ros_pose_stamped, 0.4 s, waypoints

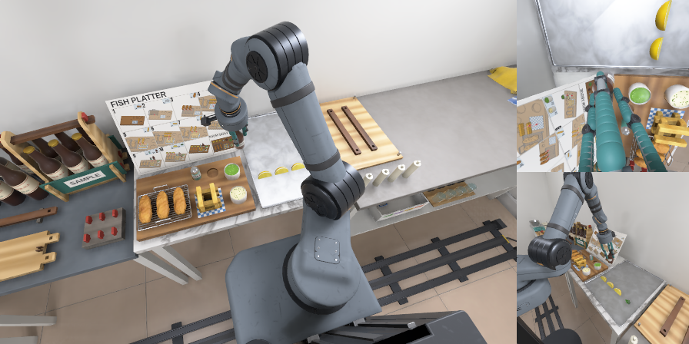R 610 62 132, 27 -10 -96, -73 -67 -14, 44. Base. Camera 8 149 802, 53 -15 -84, -27 -96 0
pose: {position: {x: 0.6104, y: 0.0621, z: 0.1321}, orientation: {x: -0.901, y: 0.408, z: -0.147, w: 0.011}}
gripper: {position: 0.0445}
base: {forward: 0.0000, left: 0.0000, turn_left: 0.000}

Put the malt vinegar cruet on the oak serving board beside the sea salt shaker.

pose: {position: {x: 0.5579, y: 0.1627, z: 0.1333}, orientation: {x: -0.901, y: 0.408, z: -0.144, w: 0.011}}
gripper: {position: 0.0349}
